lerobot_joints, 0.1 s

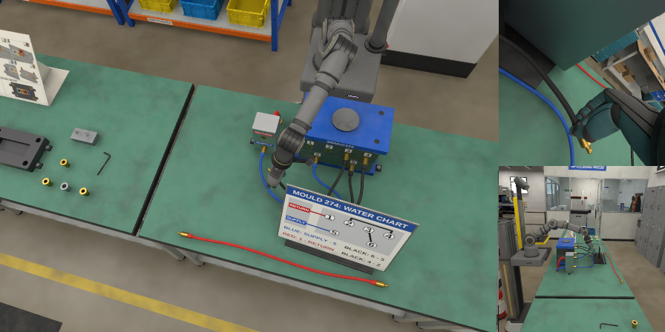R joints -11 51 -32 60 16 53 4, 625 -84 126, -28 -3 -96, 90 -35 -25, 9, tips 11 25 105, 15 47 106, 2 47 104. Torso joints 581. Base. Camera 1067 21 1268, -37 -17 -91, -27 96 -7
{"j1.pos": -10.8, "j2.pos": 50.8, "j3.pos": -31.7, "j4.pos": 60.2, "j5.pos": 16.1, "j6.pos": 53.2, "j7.pos": 4.5, "grip.pos": 11, "thumb_x.pos": 11.2, "thumb_y.pos": 25.3, "thumb_z.pos": 104.9, "index_x.pos": 14.9, "index_y.pos": 47.4, "index_z.pos": 106.0, "middle_x.pos": 2.3, "middle_y.pos": 46.6, "middle_z.pos": 104.5, "t1.pos": 581.3, "forward.pos": 0.0, "left.pos": 0.0, "turn_left.pos": 0.0}

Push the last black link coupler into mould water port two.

{"j1.pos": -15.9, "j2.pos": 48.3, "j3.pos": -35.5, "j4.pos": 63.3, "j5.pos": 17.7, "j6.pos": 58.2, "j7.pos": 16.7, "grip.pos": 0, "thumb_x.pos": 15.3, "thumb_y.pos": 53.1, "thumb_z.pos": 93.9, "index_x.pos": 16.6, "index_y.pos": 29.6, "index_z.pos": 98.4, "middle_x.pos": 3.8, "middle_y.pos": 39.9, "middle_z.pos": 101.4, "t1.pos": 581.1, "forward.pos": -0.1, "left.pos": 0.0, "turn_left.pos": 0.0}
